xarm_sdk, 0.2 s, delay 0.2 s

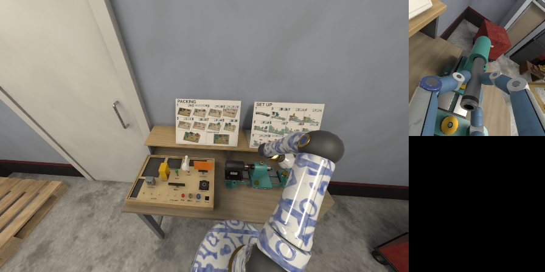R 506 -344 178, -1 -89 -46, -100 1 0, 16, tips 0 -19 146, 11 7 145, -14 8 146. Base. Head 4 42. Camera 24 156 812, 74 5 -67, 7 -100 0
arm.set_servo_cartesian([505.7, -344.2, 177.6, 179.5, -62.4, -90.1])
arm.set_gripper_position(96)
arm.move_thumb(0.0, -19.0, 146.2)
arm.move_index(11.3, 7.1, 144.9)
arm.move_middle(-13.8, 7.7, 145.5)
base.move(0.0, 0.0, 0.0)
head.move(3.9, 42.0)

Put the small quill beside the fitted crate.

arm.set_servo_cartesian([461.8, -326.8, 192.7, 199.1, -57.5, -113.9])
arm.set_gripper_position(5)
arm.move_thumb(0.0, -2.5, 138.2)
arm.move_index(-1.2, -3.4, 136.4)
arm.move_middle(1.2, -4.7, 135.5)
base.move(0.0, 0.2, 0.0)
